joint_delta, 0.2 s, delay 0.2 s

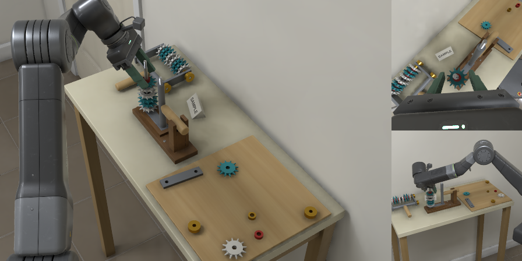R joints -40 61 48 -32 82 -67, 675 288 144, 22 -50 -84, -91 -41 0, 58. Torso joints 492. Camera -207 -527 1102, 58 43 -70, 59 -80 0

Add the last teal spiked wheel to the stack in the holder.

R499501495501505497508
